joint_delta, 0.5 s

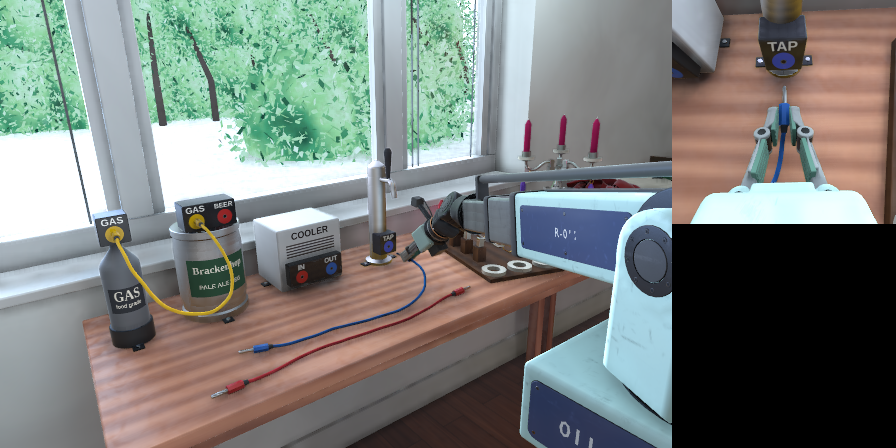R joints 116 78 92 107 33 -37 -46, -229 -750 840, 1 -75 -66, -100 -1 0, 13. Torso joints 639. Base. Camera 502 115 1269, -49 -82 -29, -85 52 -5

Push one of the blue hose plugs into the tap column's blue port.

R498512511511514475475487 B500500500
